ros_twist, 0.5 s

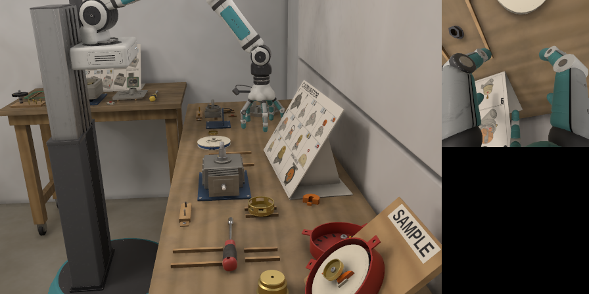R 647 -131 945, 0 0 -100, 95 31 0, 134, tips 0 -75 147, 72 -24 147, 44 61 147, -44 61 147, -72 -23 147. Base. Camera 408 -1779 1446, 5 94 -34, 100 -6 -4

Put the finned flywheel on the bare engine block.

twist: {linear: {x: 0.000, y: 0.000, z: 0.000}, angular: {x: 0.00, y: 0.00, z: 0.00}}
gripper: {position: 0.135}
thumb: {thumb_x: 0.000, thumb_y: 0.000, thumb_z: 0.000}
index: {index_x: 0.000, index_y: 0.000, index_z: 0.000}
middle: {middle_x: 0.000, middle_y: 0.000, middle_z: 0.000}
ring: {ring_x: -0.002, ring_y: 0.001, ring_z: -0.002}
little: {little_x: 0.000, little_y: 0.000, little_z: 0.000}
cmd_vel: {linear: {x: -0.002, y: -0.013}, angular: {z: -0.001}}
